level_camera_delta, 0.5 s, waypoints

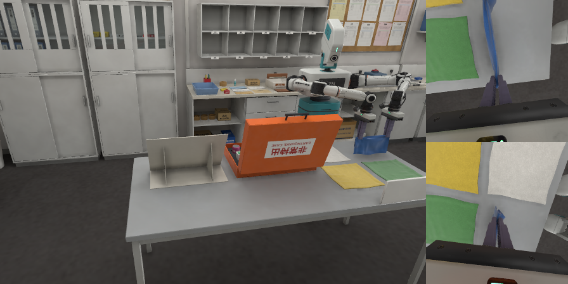R 945 684 1640, 1 100 -1, -20 1 98, 6. L 1140 684 1680, 0 100 -1, -21 1 98, 9. Base. Camera 823, 1 41 91, 100 -1 0

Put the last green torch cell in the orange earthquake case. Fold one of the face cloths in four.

R484579575464500493499 L484581574465500492498 B500500500
